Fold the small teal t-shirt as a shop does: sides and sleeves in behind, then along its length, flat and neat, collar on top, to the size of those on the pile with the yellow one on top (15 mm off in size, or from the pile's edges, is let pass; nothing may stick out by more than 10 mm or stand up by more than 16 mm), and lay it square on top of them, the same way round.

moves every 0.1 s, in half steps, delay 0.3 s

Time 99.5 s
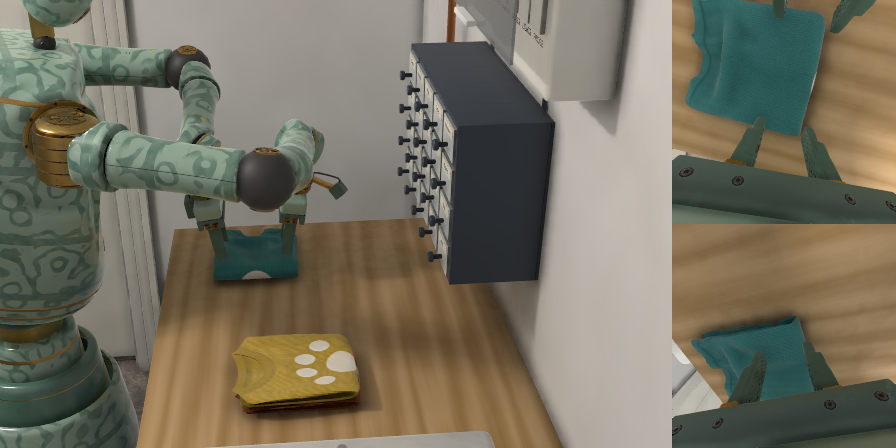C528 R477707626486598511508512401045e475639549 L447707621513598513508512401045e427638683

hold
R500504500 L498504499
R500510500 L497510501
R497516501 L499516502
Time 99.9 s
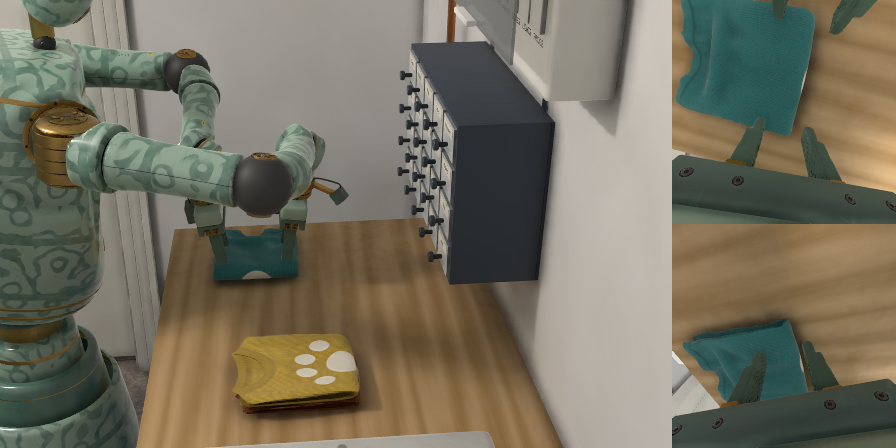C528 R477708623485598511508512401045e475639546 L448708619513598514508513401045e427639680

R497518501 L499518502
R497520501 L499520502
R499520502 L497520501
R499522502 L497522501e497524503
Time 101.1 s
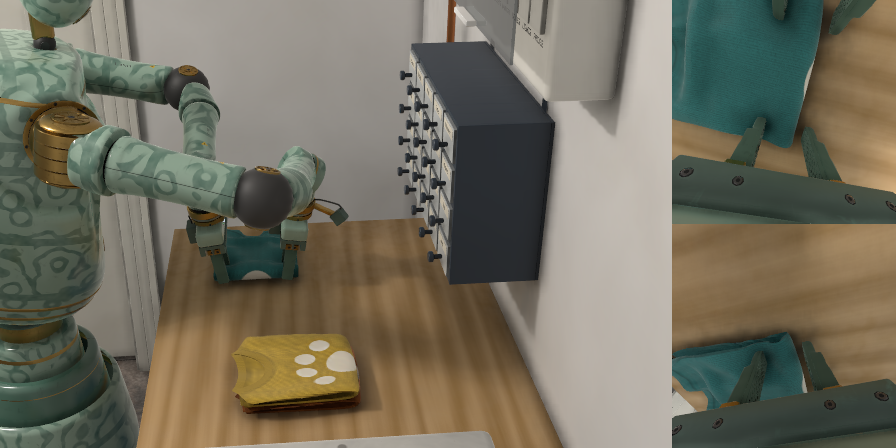C528 R477719624485598511508512401045e474646548 L448719620513598514508513401045e426647680

hold
hold
hold
hold
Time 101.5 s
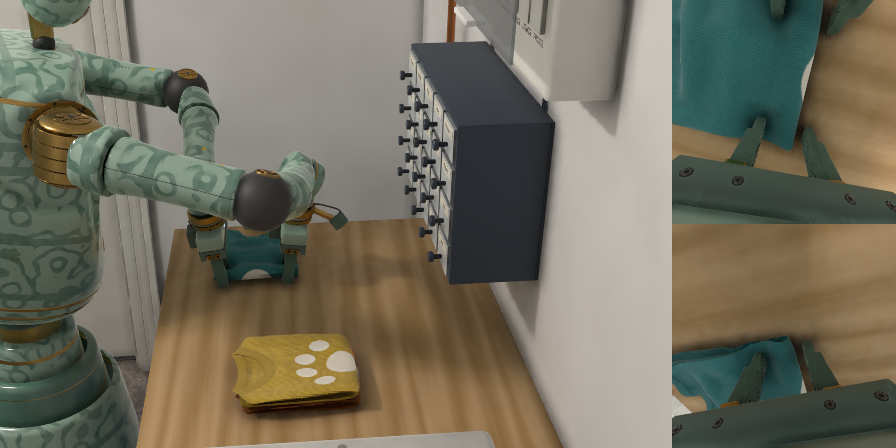C528 R477721624485598511508512401045e474647549 L448721620513598514508513401045e425649680

R499506502 L499506504
R499506504498500499495 L498506506500500500495
R499506504 L499506508
R498506506497500501493 L499506508500500500495
R499506504 L500506506
R499506504498500499494 L500506506498500499495
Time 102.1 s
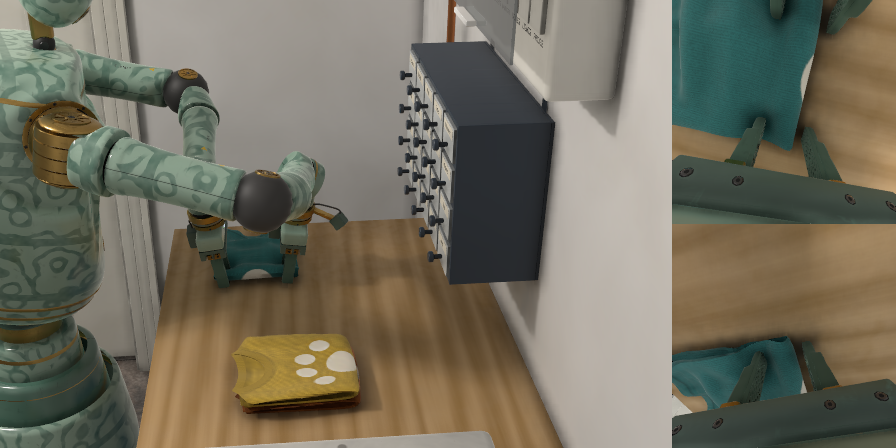C528 R477721625486598512508513401043e474647549 L448721620513598514508513401040e425649681

R499506504 L499506508
R499506504497500501496 L499506508500500500495
R501506504 L499506508
R501508504500500500495 L500508506499500502496
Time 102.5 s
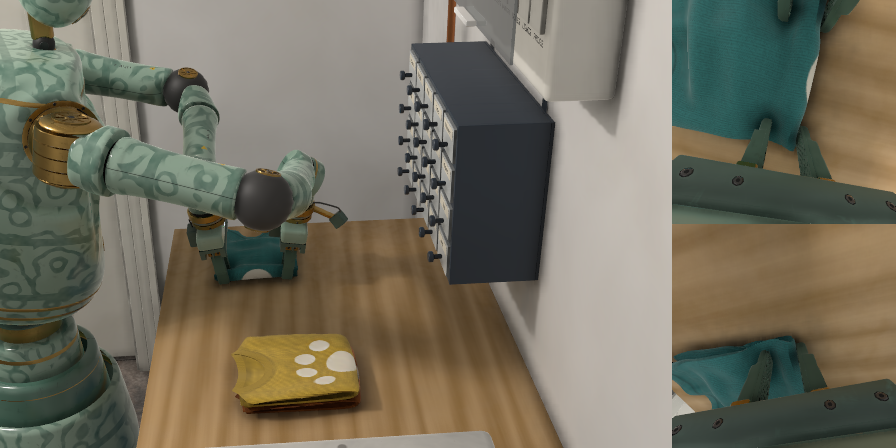C528 R477721626486598512508513401030e475647550 L448721621513598514508513401031e425649682

R498508506 L499506508
R499508504498500499495 L499508508498500499494
R500508506 L499508508
R499508504497500501495 L499508508500500500495
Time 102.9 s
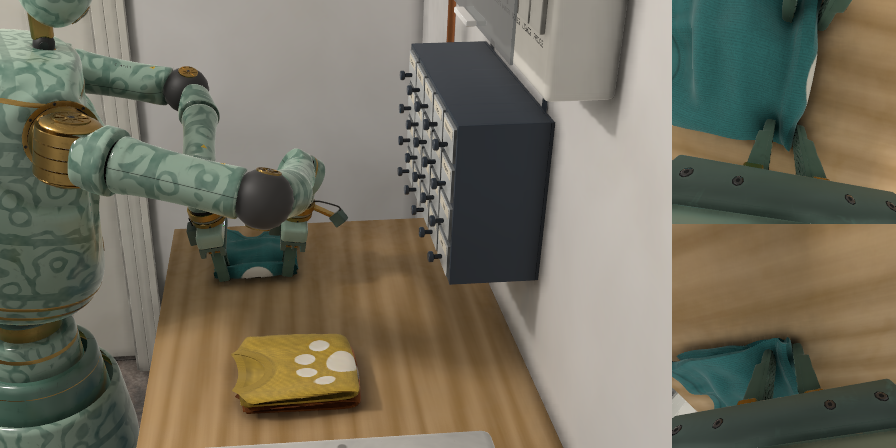C528 R477721627485598512507513401022e475647551 L447721622513598514508513401023e425648683

R499508504 L499508508
R501508504497500501493 L499508508499500502492
R501508504498500499493 L499508508499500502493
hold
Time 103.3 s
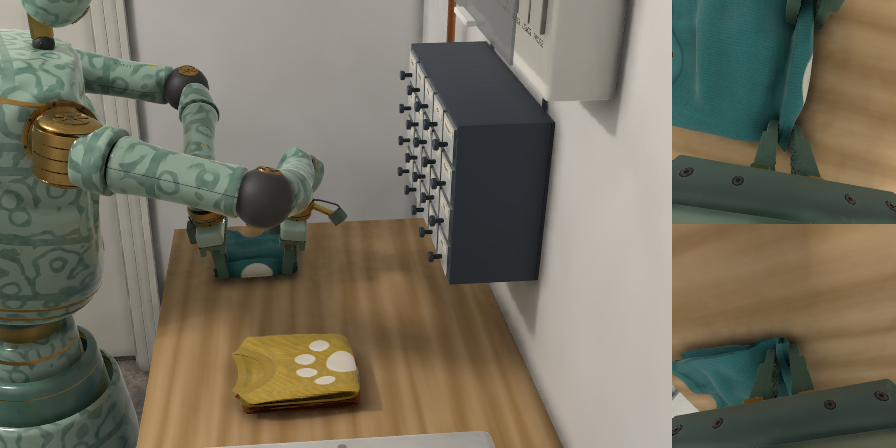C528 R476721628486598512508513401014e475647552 L447721624514598513508512401015e425648684

L499508504500500500495
L499508504500500500495
L499510504499500502495
hold
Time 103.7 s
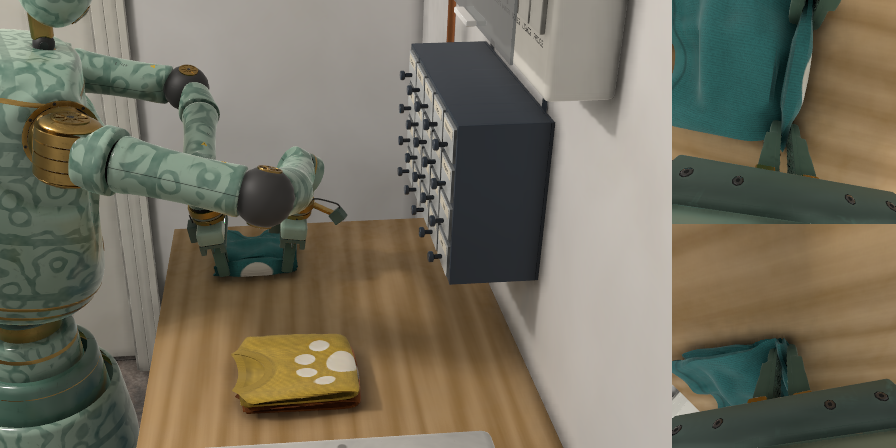C528 R476721629486598511508512401009e475647553 L447721624513598513507512401009e425648685

hold
hold
hold
hold
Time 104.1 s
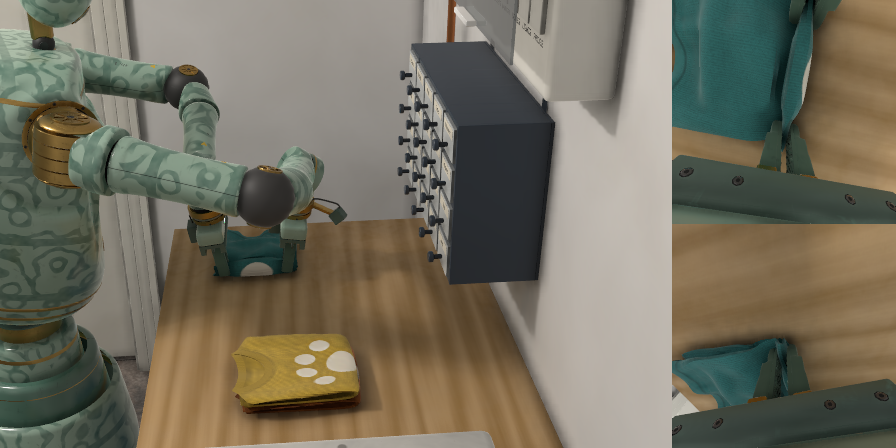C528 R476721629486598511508512401009e475647553 L447721624513598513507512401007e425648685

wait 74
R498498499 L499498502
R499486497 L497486501
R500474500497500501500 L499476502498498499500
R497464501496500501500 L499466502496498499500
R499458504 L497458501496500501500
R499454504496498499500 L499454504496500501500
R498450508494500500500e506460514 L498450506496500501500
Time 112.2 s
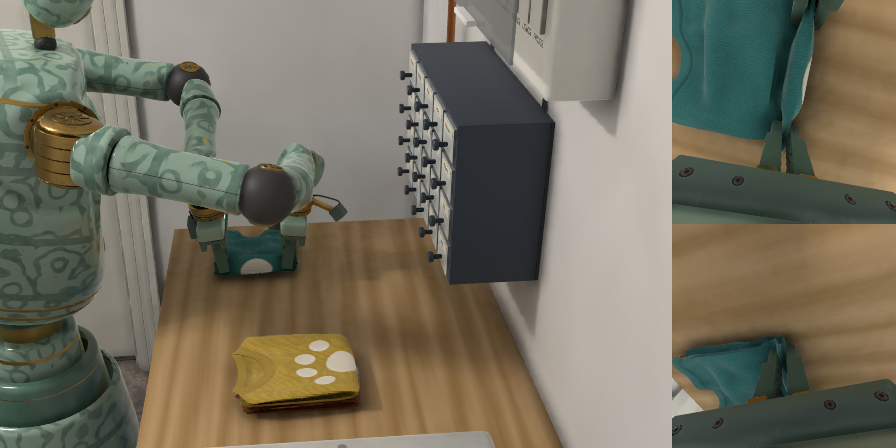C528 R476718629485598510508512401008e475646553 L447718625513598513508512401007e426646686

R496446511494500500500 L499448510496500501500
R498444514 L498446514496500499500
R499446516496500499500 L497446516496500499500
R498446518494500500500 L497448516496500501500e494474532
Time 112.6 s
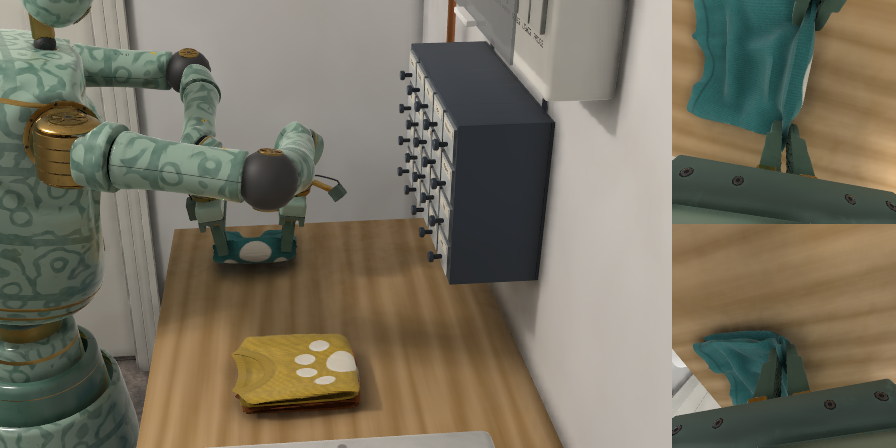C528 R476709630486599507508508401008e476639555 L447709625513599509508508401007e426640689

R498446518494500500500 L498446518496500501500
R498446518496500501500 L498448520496500501500
R498446518496500499500 L498448518496500501500
R498450518496500499500 L499450516496500501500
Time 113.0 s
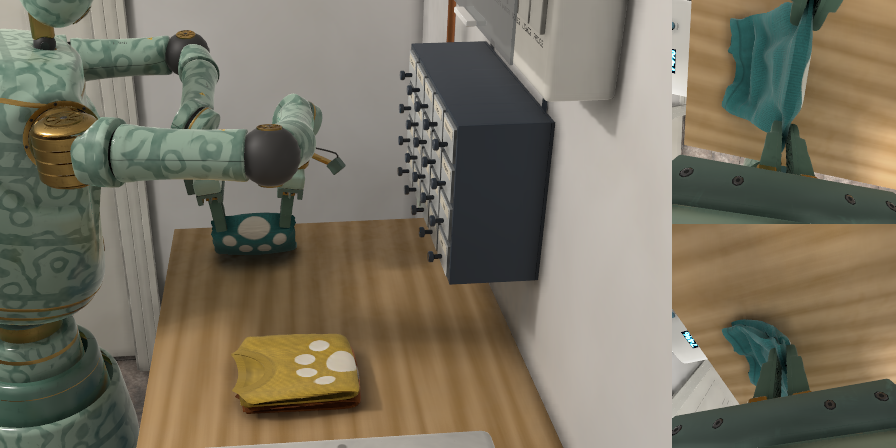C528 R476696633486599503508504400008e477630560 L447696629514599506508504400007e425631697

R498452518496500501500 L499452516496500501500
R497454516 L498456514
R498456512 L498458512
R498460508 L497460510e493480510
